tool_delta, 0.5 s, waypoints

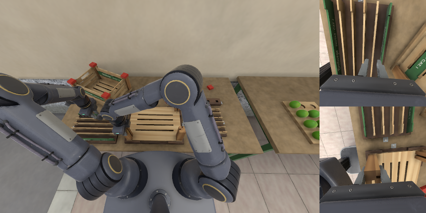R -194 610 243, 1 100 0, 2 0 100, 36. L -429 660 372, 0 100 -1, 2 1 100, 24. Base. Camera 746, 0 83 56, 100 0 0

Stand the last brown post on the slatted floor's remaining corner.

R500500500500500500516 L514499554500500500476
